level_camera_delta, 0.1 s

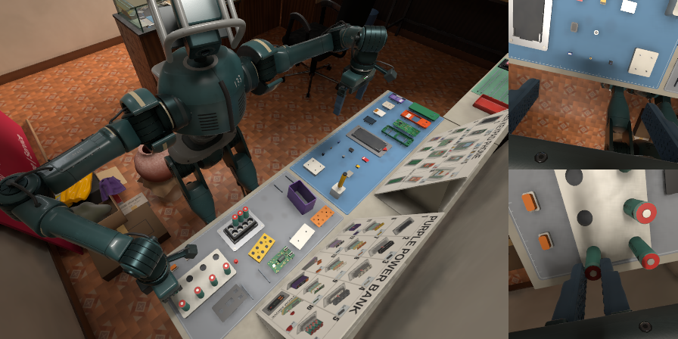R -217 709 170, 0 100 0, 66 0 -75, 17. L 308 544 690, 0 100 0, -75 0 -66, 110. Base. Camera 778, 0 79 61, 100 0 0

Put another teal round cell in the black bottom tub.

R501484500500500500492 B500500500
